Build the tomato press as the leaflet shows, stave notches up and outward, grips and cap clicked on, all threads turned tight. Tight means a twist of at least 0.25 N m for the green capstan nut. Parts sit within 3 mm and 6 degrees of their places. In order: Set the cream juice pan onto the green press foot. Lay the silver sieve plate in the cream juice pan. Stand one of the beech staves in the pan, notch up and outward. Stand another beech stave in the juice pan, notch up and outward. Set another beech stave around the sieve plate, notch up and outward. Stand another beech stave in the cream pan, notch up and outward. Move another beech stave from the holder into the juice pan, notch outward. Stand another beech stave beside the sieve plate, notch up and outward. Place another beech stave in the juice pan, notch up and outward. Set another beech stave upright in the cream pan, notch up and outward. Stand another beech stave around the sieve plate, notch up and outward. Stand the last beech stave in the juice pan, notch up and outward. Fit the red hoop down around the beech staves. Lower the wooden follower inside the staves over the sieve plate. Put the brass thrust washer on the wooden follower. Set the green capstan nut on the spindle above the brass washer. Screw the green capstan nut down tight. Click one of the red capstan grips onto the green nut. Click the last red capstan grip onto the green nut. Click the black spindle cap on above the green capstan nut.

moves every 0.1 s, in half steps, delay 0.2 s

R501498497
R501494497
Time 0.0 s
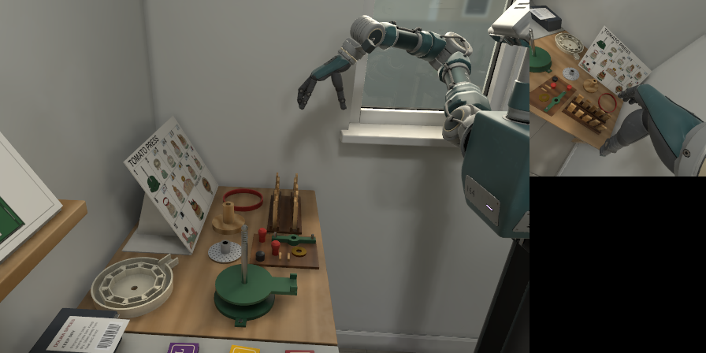C524 R544560509499600500400499503096t515488623i521606624m504606625r487607622l472604602e643527540

R502480496e501486502
R502462496e501468502
R502450496e501458502
R501450497e501460502
R502456499e501464502
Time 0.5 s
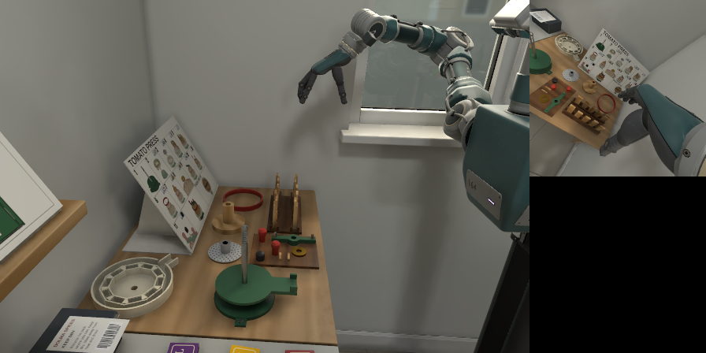C524 R544554508499600500400499503096t515488623i521606624m504606625r487607622l472604602e643521540

R502470499e502470503
hold
hold
hold
hold
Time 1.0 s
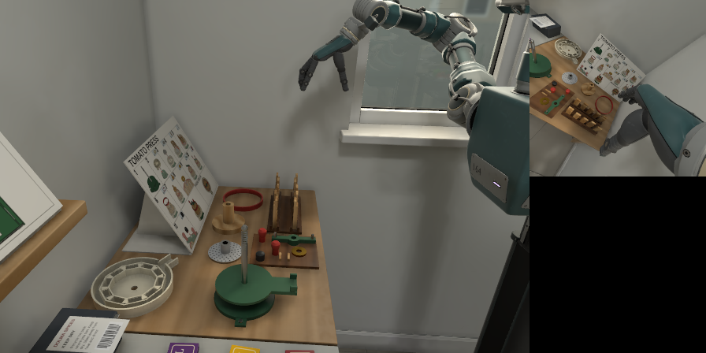C524 R544548509499600500400499503096t515488623i521606624m504606625r487607622l472604602e643515540

hold
B501502498
B507510490
B516522477
B526534463
B532543454
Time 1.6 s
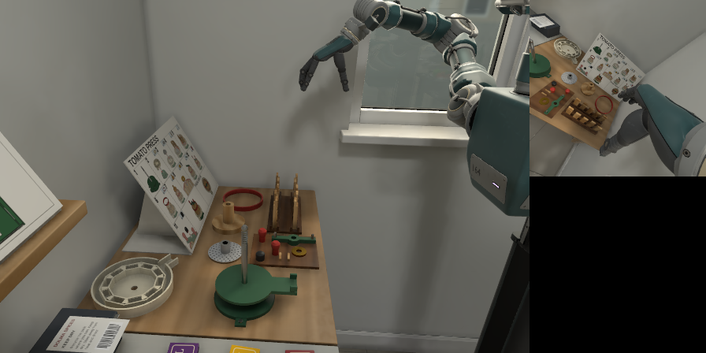C524 R544548509499600499400499506096t515488623i521606624m504606625r487607622l472604602e644514536

B536548449
B536548449
B533543453
B527535461
B519524473
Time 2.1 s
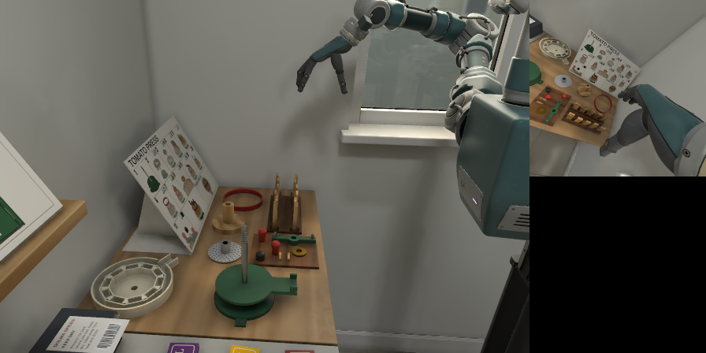C524 R540547500500600500403500524096t515488623i521606624m504606625r487607622l472604602e644515512

B509512486
hold
hold
hold
hold
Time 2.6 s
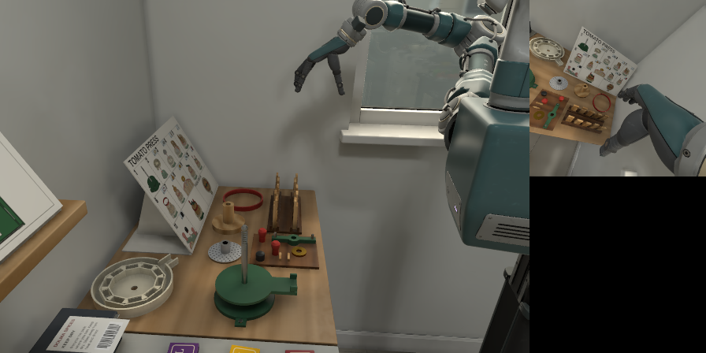C524 R540547501499600500404499528096t515488623i521606624m504606625r487607622l472604602e644515506

hold
hold
hold
hold
hold
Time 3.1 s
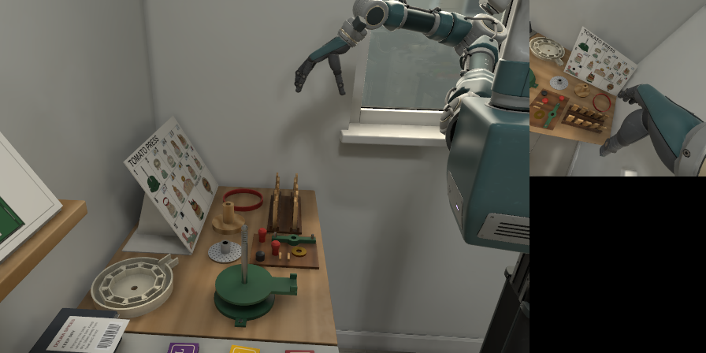C524 R540548500499600500404500528096t515488623i521606624m504606625r487607622l472604602e644515506

R499500498
R497504502497500502500
R494508509495500503500e502534518
R493512514494498506500e498548523
R489518519493498507500e493556526
R482524520491496508500e489566529
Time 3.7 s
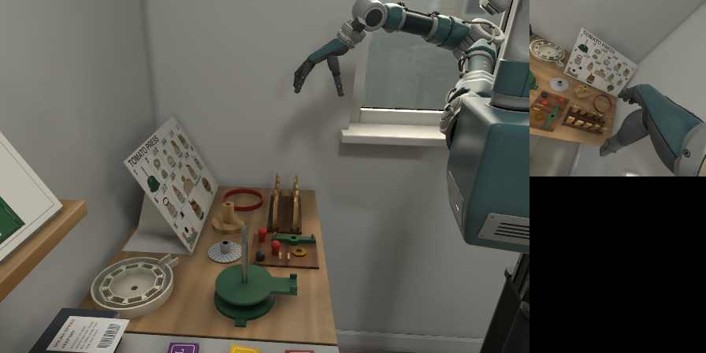C524 R538549502497600497404498527096t515488623i521606624m504606625r487607622l472604602e643520508

R475532517490494509500e482574531
R466538514487492509500e474582532
R457542507487490509500e461584531
R446546498490488509500e451590531
R437548485491486508500
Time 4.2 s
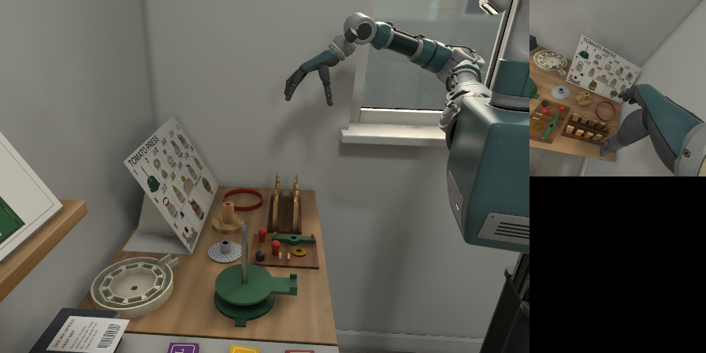C524 R531558507490598486403493522096t515488623i521606624m504606625r487607622l472604602e637539516

R427548470491482508500e424584520
R418548457493480507500e417576513
R410542442496476508500e405566506
R408536427500474507500e397560497
R409530415502472506500e392550491
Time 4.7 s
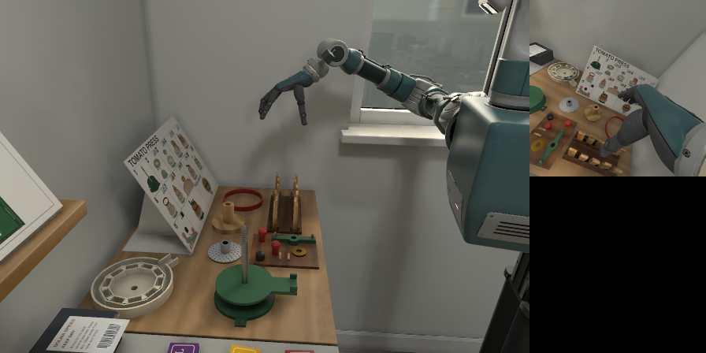C524 R511571499486596476401488506096t515488623i521606624m504606625r487607622l472604602e616561521

R411524403506472506500e390536483
R418516396509472506500e389526476
R423508390512472507500e396516471
R432502392513472508500e400506466
R441498395513474508500e412500466
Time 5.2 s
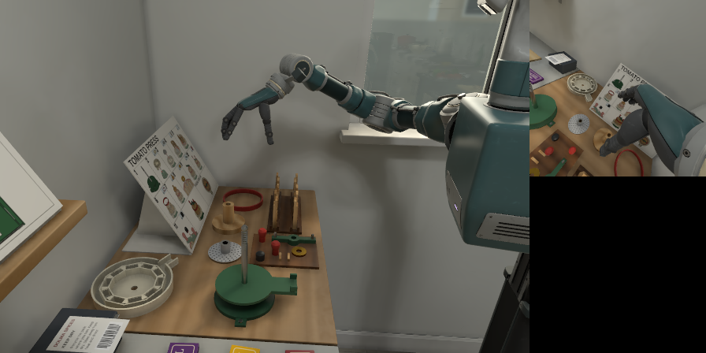C524 R488577474488597478403484480096t515488623i521606624m504606625r487607622l472604602e586570516

R451496403514476507500e420496464
R461494410514480507500e430492465
R470492424514482507500e443490469
R479494437511486505500e456490474
R485496452508490504500e470494481
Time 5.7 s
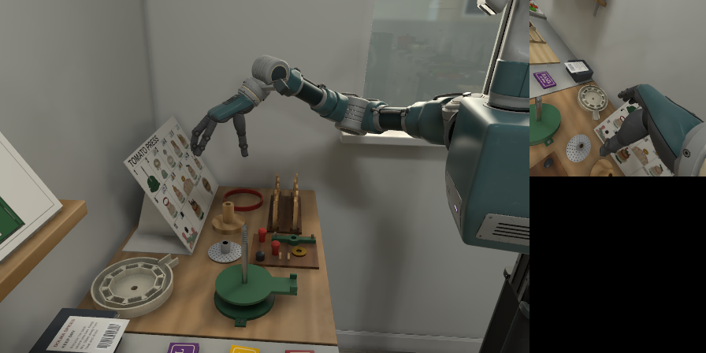C524 R475576451486598488411483458096t515488623i521606624m504606625r487607622l472604602e565568507

R492496470505494504500
R497498485
hold
hold
R502498496
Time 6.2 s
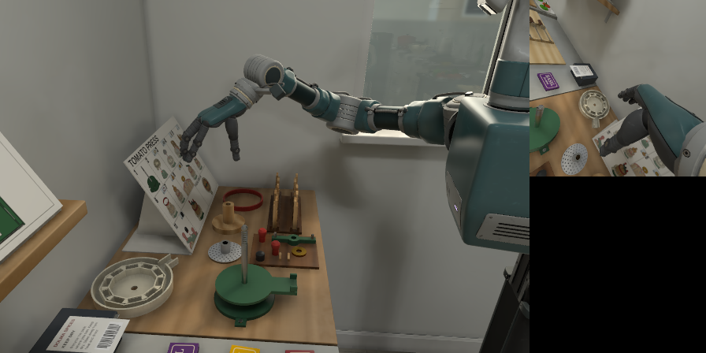C524 R472575445485598492413483453096t515488623i521606624m504606625r487607622l472604602e561567504

hold
R504498495
R503496493
hold
R502498496
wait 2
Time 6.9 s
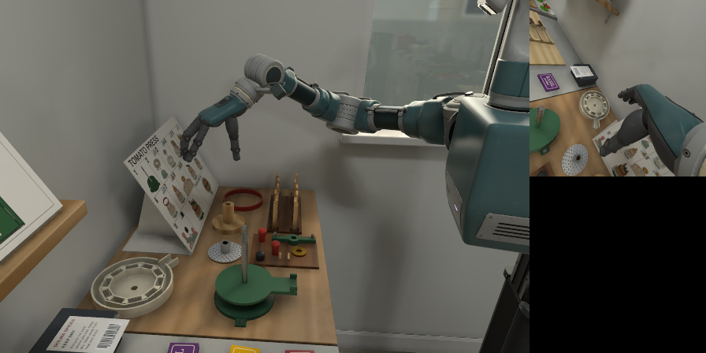C524 R473575444485598492413483453096t515488623i521606624m504606625r487607622l472604602e561567504

hold
Ri501500500r500495501
Rm501500500r500472499l501485506
Ri502500500m502500500r501440477l505454502
Rr502443452l507438477
Rr505469449l506455454
Rr502494470l504484459
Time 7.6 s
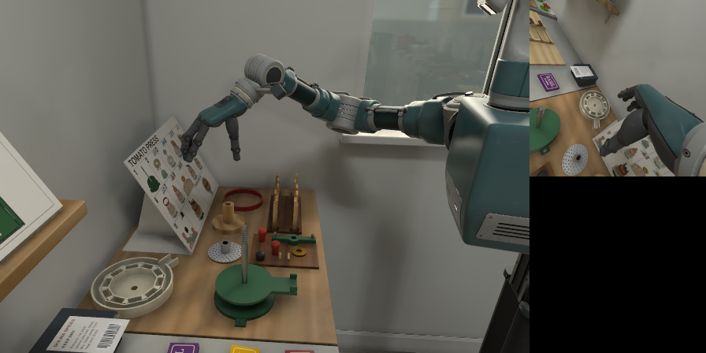C524 R473575444485598492413483453096t515488623i523605624m505606625r485556609l473569608e561567504

Rr500500493
Rr500500498l501500497
R497508495500498500500t500504501i500493501m500496500r500500498l501500498
R486530490t500510501i500487501m500490500
R473556485500496500500t500511501i501486501m500488500
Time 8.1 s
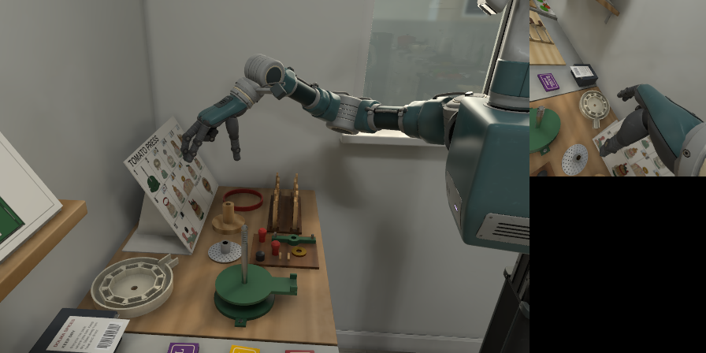C524 R473575444485598492413483453096t515488623i523605624m506606625r490540568l479538562e561567503

R462580480500494500500t500513500i501489500m500488500
R455592477501492502500t500512500i500490500m500488500
R453600476501492502500t500511500i500496500m500489500
R452598475501492502500t500506500i500496500m501495500
R452598475500494500500i500499500
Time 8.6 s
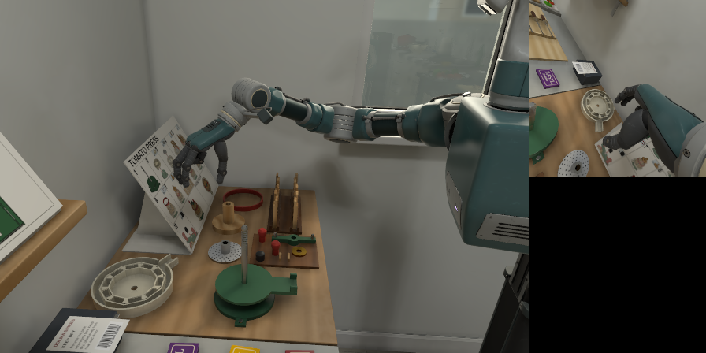C524 R463593440485598491416483449065t515506624i524585626m506587625r490540567l479539560e556576497

R452598475500494500500t500513499i499492499m500495499r500500498l500500498e474530457
R453598476501492502500t500502500i500499500m500498500r500500499l500500499e473530453
R453596476501492502500t500498500
R453596476501494502500r500500501
R457588479499494503500m500501500
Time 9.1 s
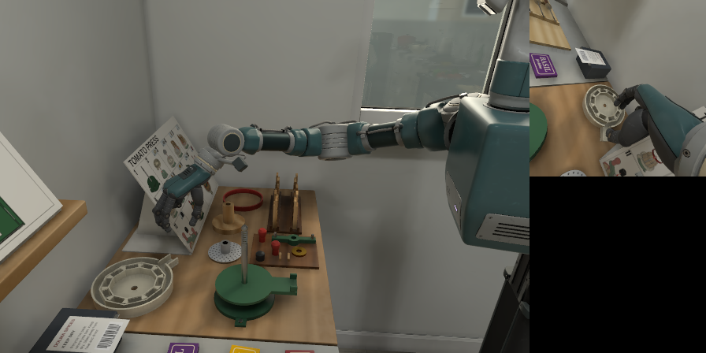C524 R450619434486599490420483443050t515516624i523580625m506581625r490540565l479539559e549585485

R467570484
R478544488500498500500
R491520494500498500500
hold
R503498498501500502500
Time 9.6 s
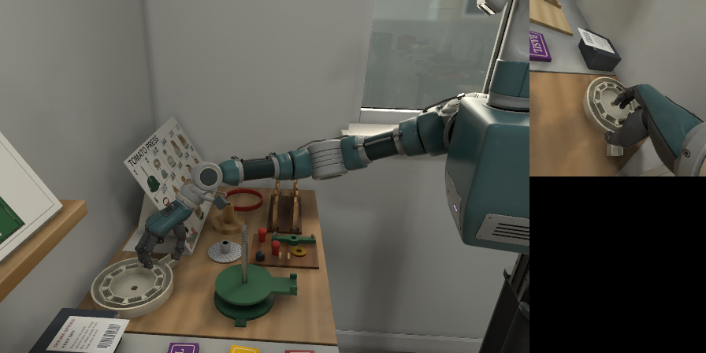C524 R441637430487599489422483440056t515512624i524582626m506583625r490540566l479539559e544590473

hold
hold
R500518500t500505500i500496500m500496500
R501534502501502502500i500495500m500495500
R503540501t500505500i500495500m500495500
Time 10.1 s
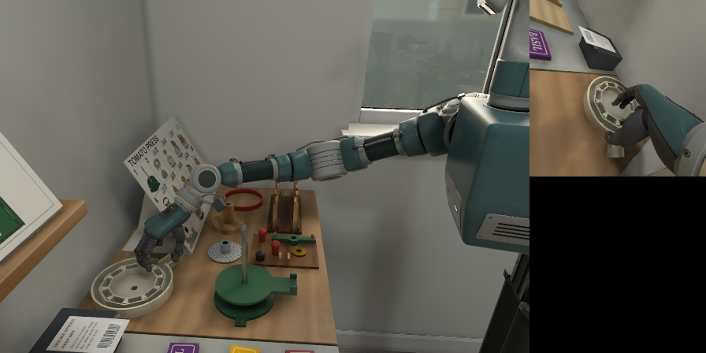C524 R441637430486598489422483439055t515512624i524582626m506582625r490540566l479539559e544590473

R502532499t500504500i500495500m500495500
R502518499500500500500t500504500i500494500m500495500
Ri500494500m500495500
R502498499t500504500i500499500m500499500
Rt500504500m500501500
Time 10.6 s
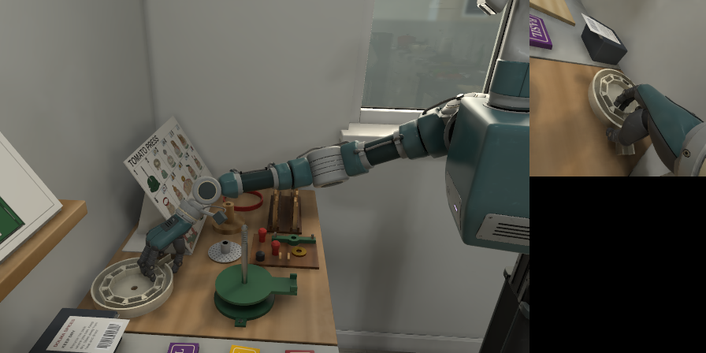C524 R441645431486598490422482440040t515519624i524574626m506575625r490540566l479539559e545593470

Rt500504500
Rt500501500
Rt501515497i499489498m500491498r500500499l500500499
R502496496t503531489i498481495m499483494r500500497l500500498
R502482496498500501500t505543481i497475492m499477491l501500497
R505464497498502504500r500500497
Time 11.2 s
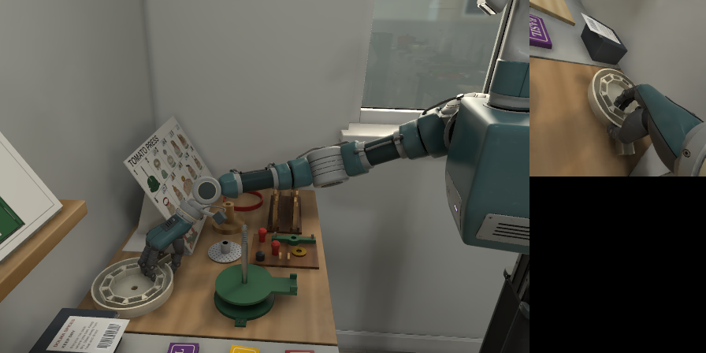C524 R441645431486598490422483440034t515524624i524573626m507573625r490540565l479539558e545593471

R517436493497508507500t505542480i497474492m499477491r500500497l501501497
R533414488496516508500r500500497e526484560
R550400481494524506500r500500497l500500498
R559402477497530502500t504541481r500500497l500500498
R563406472498534501500
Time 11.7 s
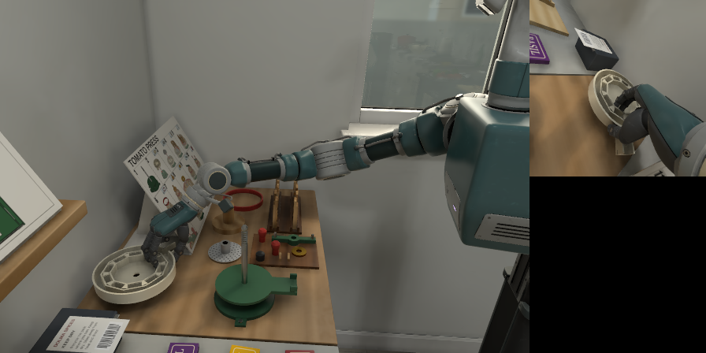C524 R447630430482598490417479449032t516526624i523573626m506573626r491540560l479540554e550590482

R561408473499534503500
R561408473499534503500r499501498l500501499
R563408475498534501500
R564410474498536501500
R568414471499536503500r500502499l500501499
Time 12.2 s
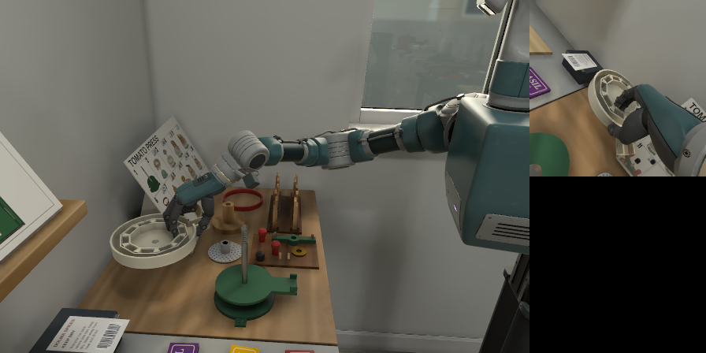C524 R463608424479598495405479476032t515525624i523573626m506573626r490540557l479540552e553588488

R577424467499536503500
R585438465500538500500
R595458462500538500500
R599476460501536502500
R589488464503530501500e473502460
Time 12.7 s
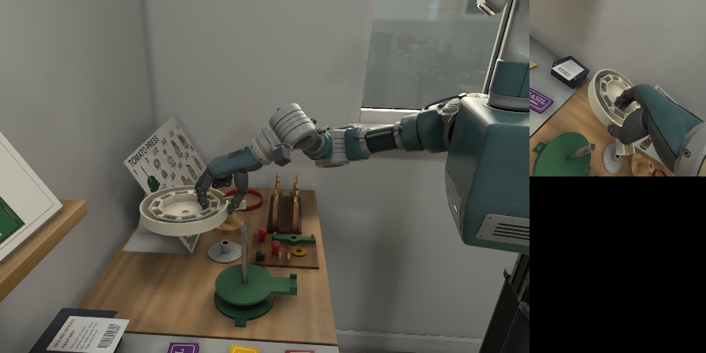C524 R483591416479598501403479509032t515525624i523573626m506573626r490542556l478541551e548585482

R575494469502524499500e470468477
R566496470502522499500e458392506
R566498472503522501500e453334512
R563498479503522501500e461326495
R544498487502516499500e478386486
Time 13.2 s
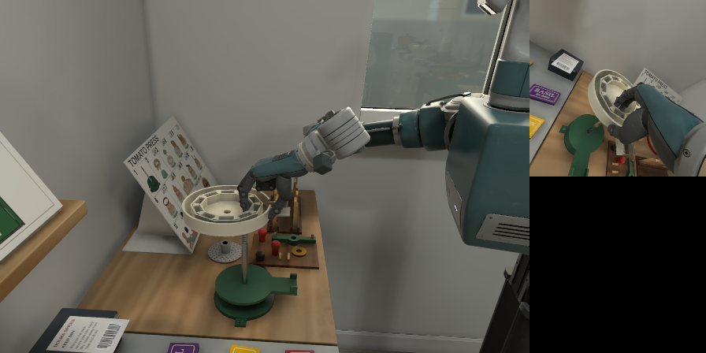C524 R502590409479598506407478530032t515526624i523573626m506573626r490542556l478541551e539568478

Re492450488
hold
hold
R501504497504500502500e498492497
R501514494507500503500e494488492
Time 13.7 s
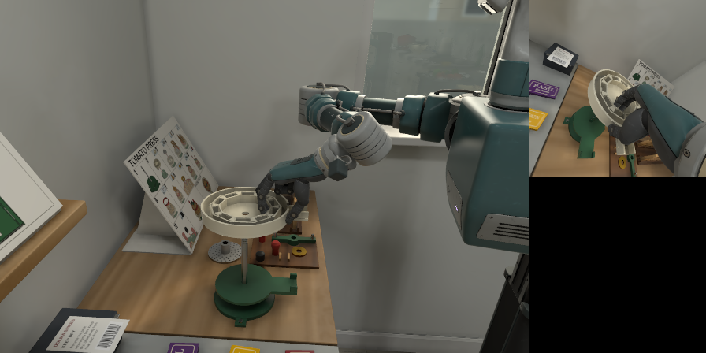C524 R508591407481598507409480537032t515526624i523573626m506573626r490542556l478541551e536554477

R500520493507502503500e493486490
R498518494e495488489
R501520494504502502500e496490493
R502522496e497488495
R502524496e497482495
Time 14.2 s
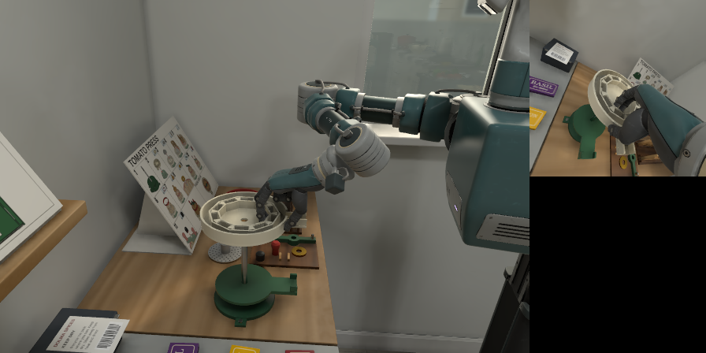C524 R507596407481598510410478537032t515526624i523573626m506573626r490542556l478541551e535551475

R502526496e497476495
R502536496e495482486
R502548499e496500491
R502552499e497520495
R503552498e494528492
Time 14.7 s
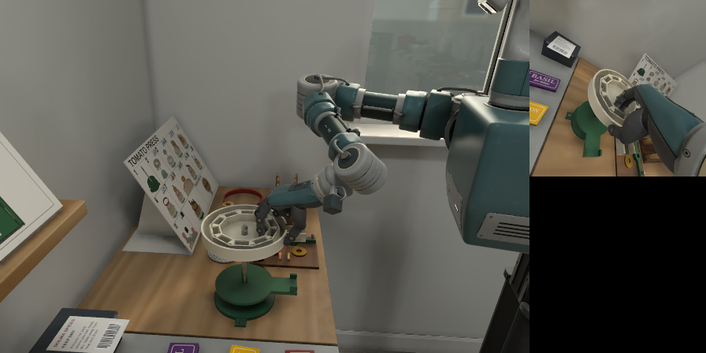C524 R507607407481598511410478537032t514525624i523573626m506573626r490542556l478541551e534548473

R502554496t506541481m499476489r500501499
R502552496
R503552498
R503552498
R501550497
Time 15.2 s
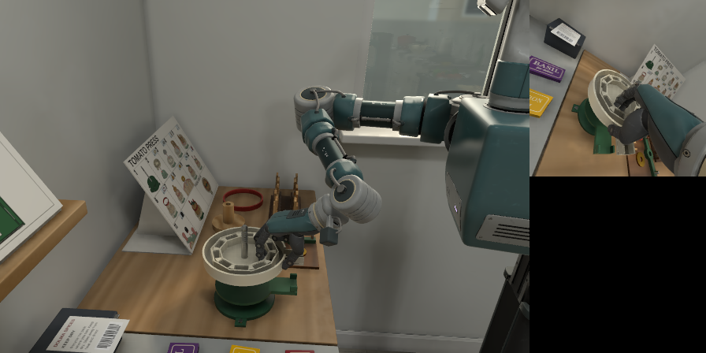C524 R507621407481598511410478537032t515525624i523573626m506573626r490543556l478541551e533557471

R502546496
R503526498
hold
hold
hold
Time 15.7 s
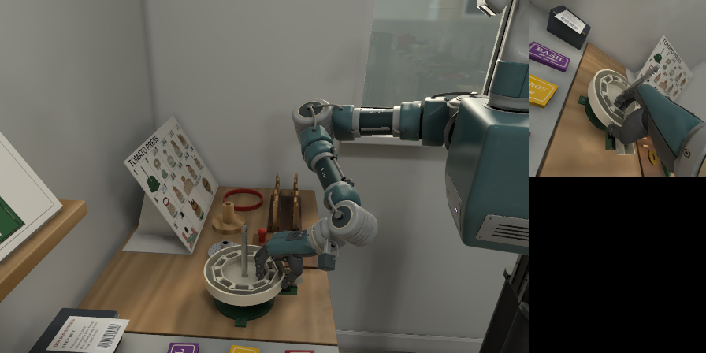C524 R507631407481598511410478537032t515525624i523573626m506573626r490543556l478541551e533564470

R501496497502500503500
hold
R501500497
R502506496505500504500
R502512496
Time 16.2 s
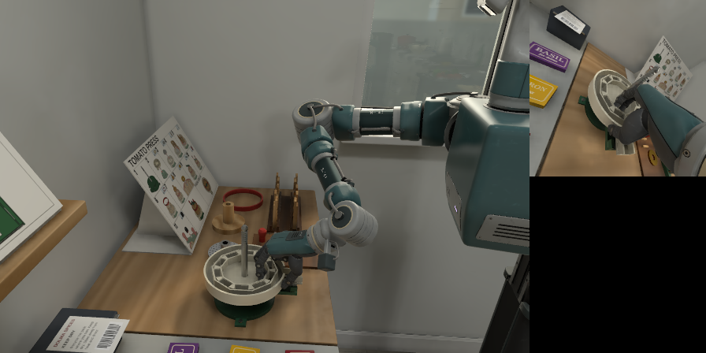C524 R507631407481597511410478537032t515525624i523573626m506573626r490543556l478541551e533564470

R501516497
R502512499
R502504499
hold
hold
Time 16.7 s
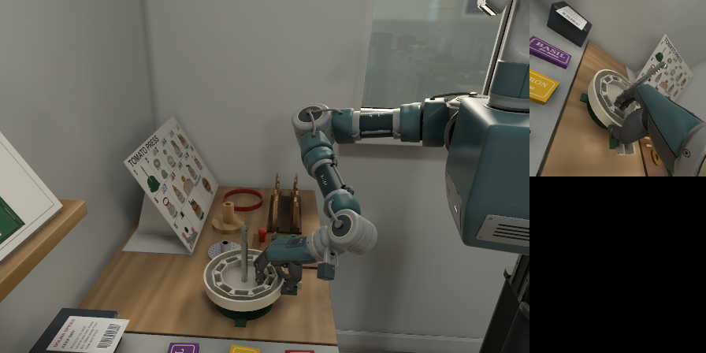C524 R507634407480597513410477537032t515525624i523573626m506573626r490543556l478541551e533566469

R501500497500500500500t502522494i499486497m500487496
Rt500499500i500499500m500499500
R502498499i500501500m500501500
R503494498t500499500i500502500m500502500
R503472498t500499500i500502500m500502500
R505448504t500499500i500502500m500502500
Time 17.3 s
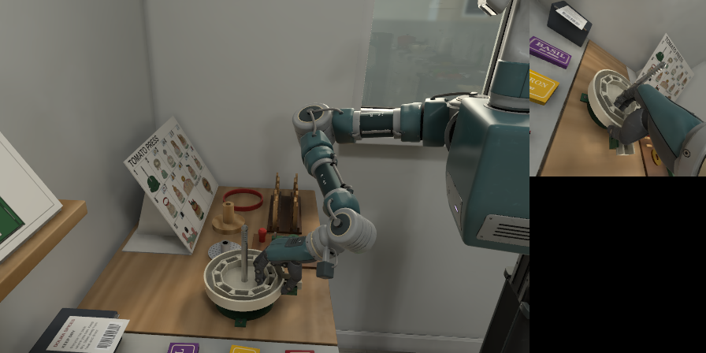C524 R507634407481597512410477537037t515523624i523575626m506575626r490543556l478541551e533566469

R518450531493506500500t500491499i500507499m500507499r500499504l500500502
R533466560486512500500t500490500r500499503l500499503e537484576
R522484586478516500500t500493500i500503499m500503499r500498506l501498506e560486604
R497494596477516501500i500499500m500499500r500499504e576480613
R474500597477516501500l500500503e586484606
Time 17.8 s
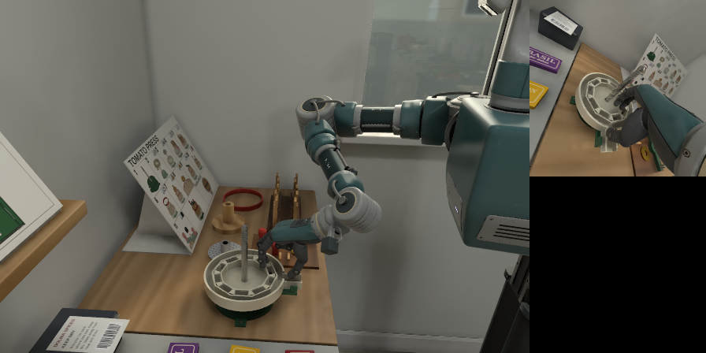C524 R511625415481598507412480543053t515514624i523582625m506582625r490542559l478541553e540561483

R461500592478516503500r500500502l500500502e587484593
R449502590477516506500r500500502l500500502e586490577
R444504586477516506500e579492563
R440510579477516506500r500500502
R434518571477516506500
